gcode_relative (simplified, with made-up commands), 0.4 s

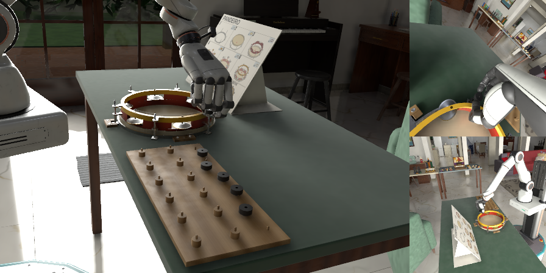R 559 -153 55, -1 0 -100, -1 -100 0, 14, tips 24 41 155, 25 92 157, 9 62 105, -14 57 93, -31 56 84. Base. Camera -146 -936 426, 61 69 -38, 76 -64 6

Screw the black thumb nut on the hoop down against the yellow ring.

G91 G1 X1.1 Y-0.9 Z-0.1 A0.2 B0.0 C40.7 S14.0
